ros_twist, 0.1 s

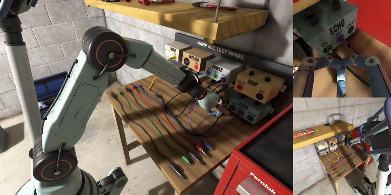R 655 -149 33, 60 -48 -64, -80 -38 -47, 2, tips 0 -9 129, 9 2 133, -8 2 133. Base. Camera 96 -428 535, 40 70 -60, 84 -53 -6

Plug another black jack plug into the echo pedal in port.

twist: {linear: {x: 0.041, y: 0.001, z: -0.002}, angular: {x: -0.02, y: -0.06, z: -0.01}}
gripper: {position: 0.000}
thumb: {thumb_x: 0.000, thumb_y: 0.000, thumb_z: 0.000}
index: {index_x: 0.000, index_y: 0.000, index_z: 0.000}
middle: {middle_x: 0.000, middle_y: 0.000, middle_z: 0.000}
cmd_vel: {linear: {x: 0.000, y: 0.000}, angular: {z: 0.00}}
